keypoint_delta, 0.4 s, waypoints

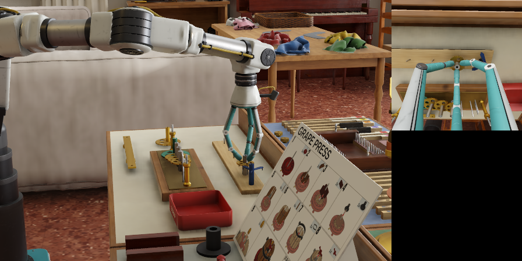R 129 545 1746, -1 100 0, -36 0 -93, 18, tips 0 -14 200, 14 8 200, -13 8 200. Camera 616, 0 26 97, 100 2 0

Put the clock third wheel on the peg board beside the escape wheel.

R500496500503499508497499492t500495500i502501500m496502500
